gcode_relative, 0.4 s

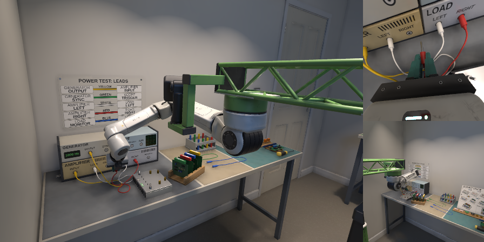R 834 309 66, 63 -8 -77, -11 -99 1, 14. Base. Camera -114 539 548, 82 -53 -24, -54 -84 4

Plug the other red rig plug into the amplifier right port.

G91 G1 X24.3 Y17.6 Z-12.9 A-0.5 B0.1 C4.3 S0.0
